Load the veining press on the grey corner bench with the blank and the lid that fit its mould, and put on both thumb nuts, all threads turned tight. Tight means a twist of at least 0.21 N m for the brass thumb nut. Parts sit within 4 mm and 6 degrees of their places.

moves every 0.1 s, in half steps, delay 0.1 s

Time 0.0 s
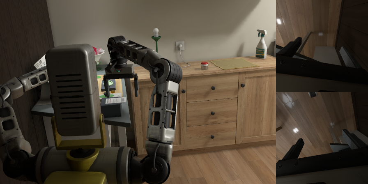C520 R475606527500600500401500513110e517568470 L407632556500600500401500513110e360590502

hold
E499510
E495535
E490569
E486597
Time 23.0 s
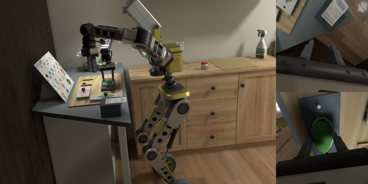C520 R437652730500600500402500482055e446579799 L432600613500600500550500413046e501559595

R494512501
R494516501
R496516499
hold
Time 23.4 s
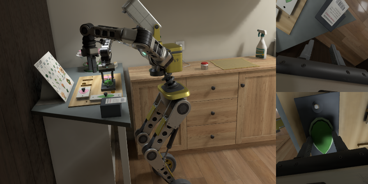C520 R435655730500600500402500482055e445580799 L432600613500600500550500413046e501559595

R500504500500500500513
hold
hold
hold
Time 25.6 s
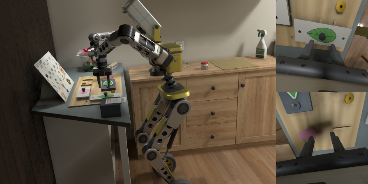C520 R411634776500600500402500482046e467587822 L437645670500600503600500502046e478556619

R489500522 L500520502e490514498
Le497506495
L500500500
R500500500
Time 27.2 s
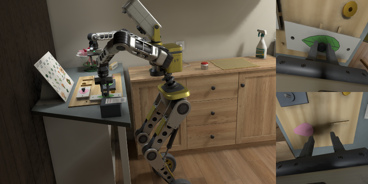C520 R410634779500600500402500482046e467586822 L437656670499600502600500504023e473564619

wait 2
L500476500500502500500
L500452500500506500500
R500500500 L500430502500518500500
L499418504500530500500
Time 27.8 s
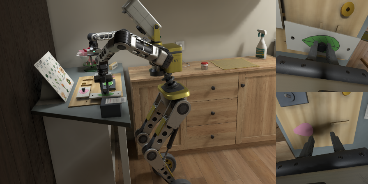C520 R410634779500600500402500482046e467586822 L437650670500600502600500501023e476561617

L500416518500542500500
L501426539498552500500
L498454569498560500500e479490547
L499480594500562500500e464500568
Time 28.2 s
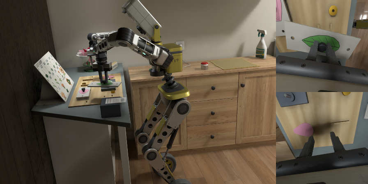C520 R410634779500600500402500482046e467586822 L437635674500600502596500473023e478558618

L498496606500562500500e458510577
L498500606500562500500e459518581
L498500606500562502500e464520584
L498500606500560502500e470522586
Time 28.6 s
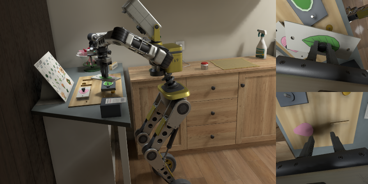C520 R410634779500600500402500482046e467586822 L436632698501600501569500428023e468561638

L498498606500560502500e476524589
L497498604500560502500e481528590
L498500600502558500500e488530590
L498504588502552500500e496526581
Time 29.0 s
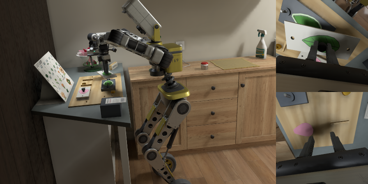C520 R410634779500600500402500482046e467586822 L436632718500600500536499407023e464565653

L499514559500536502500e497524557
L499524531500520502500e495522530
L498518510502508500500e498510510
Le500502502
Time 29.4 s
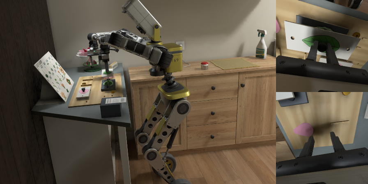C520 R410634779500600500402500482046e467586822 L436636732500600500508500400023e463571666

L500498500
hold
hold
hold
L500516498
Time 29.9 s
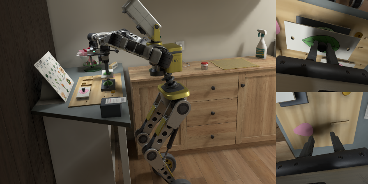C520 R410634779500600500402500482046e467586822 L436636732500600500508500400023e463571666

L498534498
L498538498
L500530500
L502524500
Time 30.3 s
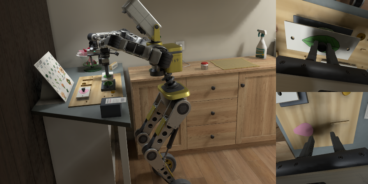C520 R410634779500600500402500482046e467586822 L435642732500600500508500400023e462574666

L500518500
hold
hold
L500498500
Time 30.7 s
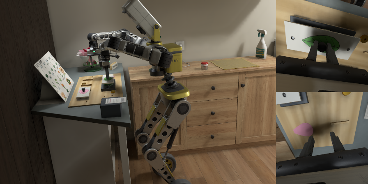C520 R410634779500600500402500482046e467586822 L435646732500600500508500400023e461576666

hold
L500500500
L500510500
L500520500
L500524500
L500520500
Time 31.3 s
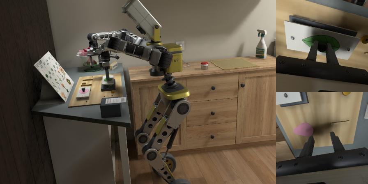C520 R410634779500600500402500482046e467586822 L435649732500600500508500400023e461577666

L502512500
L500504500500500500521
hold
hold
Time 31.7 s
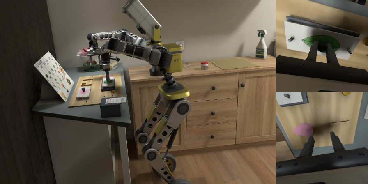C520 R410634779500600500402500482046e467586822 L435651732500600500508500400040e460578667

hold
hold
hold
R488508483500498500500 L500478500
R474516463 L501458496500492500503
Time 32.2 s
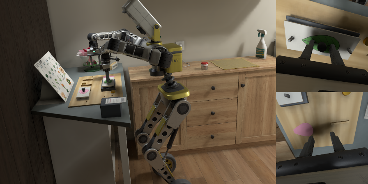C520 R409635777500600500402500481046e466586821 L435649732500600500508500400044e461578666

R457524445500496500500 L503454486500464500500
R446530432500492500500 L508464475500432500500
R440536421500492500500 L509480469500412500500e511460478
R439538416500492500500 L510494467500404500500e513462478
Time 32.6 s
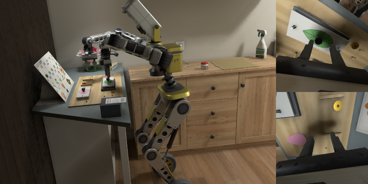C520 R398641764501600500403501477046e453582810 L437642728500600500549500413047e463570662

R443540425500492502500 L510500467500400500500e515464481
R453540438500494502500 L510500465500400498500e515466481
R470538462498496502500 L510500465500400498500e517464481
R486534482 L510500465500400500500
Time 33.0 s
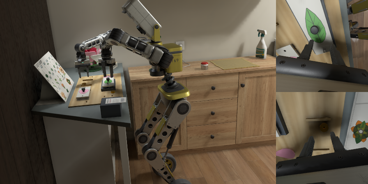C520 R388650750501600500404501472046e443584797 L439642720500600500595500469047e466562658

R497520497 L510500467500400500500
R500508500 L511500468500400500500
L510500465500400500500e528462496
L510500465500400500500e531462501
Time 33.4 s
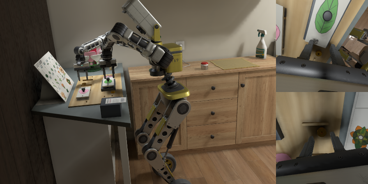C520 R388652750500600500404500472046e442585796 L441642713500600500591500541047e471554656

L510500465500400500500e530464503
L510500465500400500500e529468500
L510500465500400498500e522476493
L510500465500400498500e522478495
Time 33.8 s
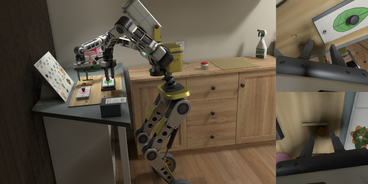C520 R388652750500600499404500472046e442585796 L443642706500600500539500592047e477547655

L510500465498400500500e519480490
L510500467498400500500e520480494
L509500469500404500500e518484492
L509500471500412500500e520484494
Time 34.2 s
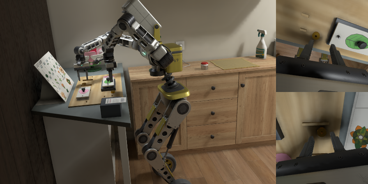C520 R388652750500600499404500472046e442585796 L445642698500600500467500594047e481543654

L507500477500432500500e515488495
L504498482500452500500e506494491
L502500492500474500500e498500489
hold
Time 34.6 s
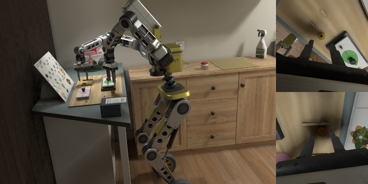C520 R388652750500600499404500472046e442585796 L446642695500600500434499575047e483542652

hold
hold
R500518498
R501536496500498500500
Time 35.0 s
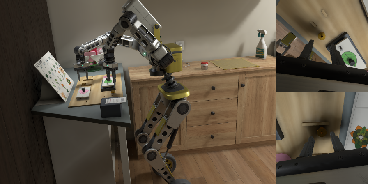C520 R388653750500600499404500472046e442586796 L446642695500600500434500575047e483542652

R500540498 L500500500
R500534500
R500520500
hold
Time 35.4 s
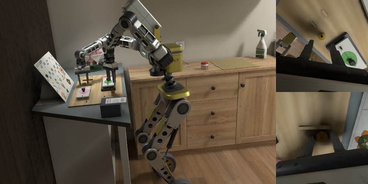C520 R388660750500600500404500471046e441588796 L446642695500600500434500575047e483542652

hold
R500498500500500500460
R500498500500500500460
R500500500500500500460
R500500500500500500490
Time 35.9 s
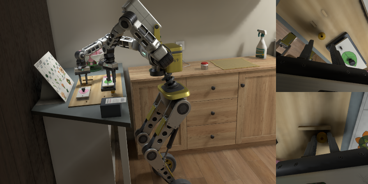C520 R388661750500600500404500472028e441589796 L446642695500600500434500575047e483542652

R500500500500500500490
R500500500500500500490
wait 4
R500478500500498500500
R500454500500490500500
R500430498500466500500
R508422500502442500500e509468504
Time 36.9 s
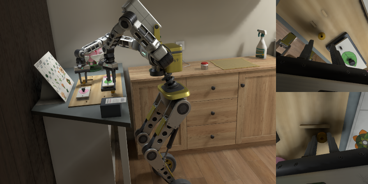C520 R388654750500600500406500466028e442586796 L446642695500600500434500575047e483542652

R526432502502420500500e517472516
R550454505500406498500e525484532
R572478506500396498500e533496544
R585492505500394500500e536506549
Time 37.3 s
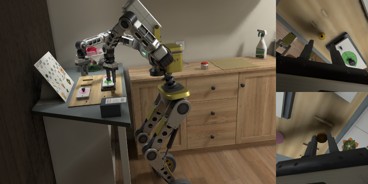C520 R394642750500600500436500423028e445582800 L446642695500600500434500575047e483542652

R591500504500394500500e538512550
R591500506500394498500e539510546
R591500506500394498500e538512541
R591500506500394498500e537514537
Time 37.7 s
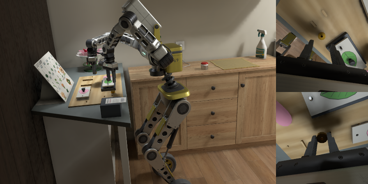C520 R415641751499600500519500402028e456584813 L446642695500600500434500575047e483542652

R585502505500402498500e534512532
R573504504500414498500
R549514503500438500500
R526526502500464500500
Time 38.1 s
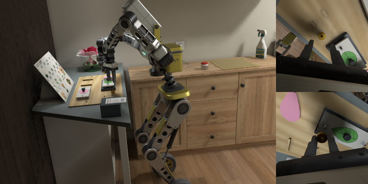C520 R432642752500600500577500436028e462587819 L446642695500600500434500575047e483542652

R510520500500484498500
hold
hold
R500504500
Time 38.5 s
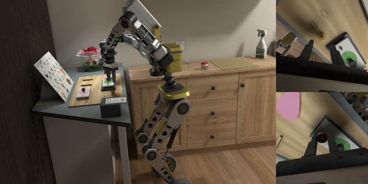C520 R434645753500600500583500445028e462588819 L446642695500600500434500575047e483542652

R500510500
R500514500
R500512500
R500508500
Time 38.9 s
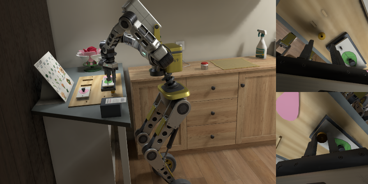C520 R434647752500600500583500445028e462589819 L446642695500600500434500575047e483542652

hold
hold
hold
R500508500
R500516500500508500500
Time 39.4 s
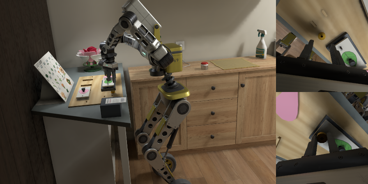C520 R434648752500600500583500445028e462589819 L446642695500600500434500575047e483542652

R500514500500550500500
R500506500500594500500e500498500
R500504500500616500500
R500504500500622500500
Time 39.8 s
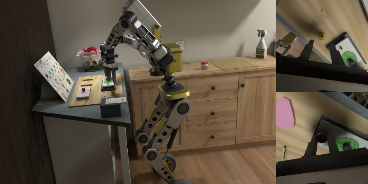C520 R434650752500600500550500414028e462589819 L446642695500600500434500575047e483542652

R500504500500624500500e502498502
R500504500500624500500
R500504502500622500500
R500504502500622500500e502496500
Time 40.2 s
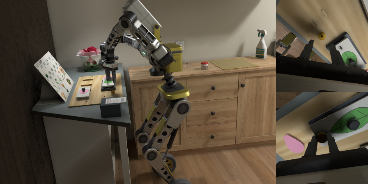C520 R434650752500600500464500407028e462589819 L446642695500600500434500575047e483542652

R500504502500622500500
R500504502500624500500
R500504502500624500500
R500504502500622500500e500492498
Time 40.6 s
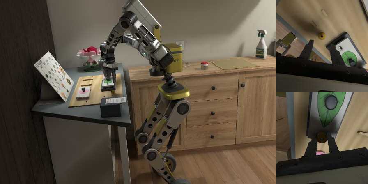C520 R434650752500600500405500470028e462589819 L446642695500600500434500575047e483542652

R500504502500622500500
R500504502500624500500
R500504502500624500500
R500504502500622500500 L500500500
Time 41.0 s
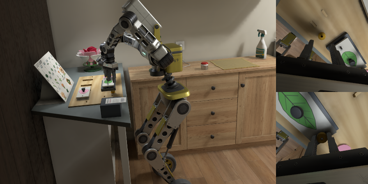C520 R434650752500600500417500556028e462588819 L446642695500600500434500575047e483542652

R500504502500622500500e500492498
R500504502500624500500
R500504502500624500500
R500504502500622500500
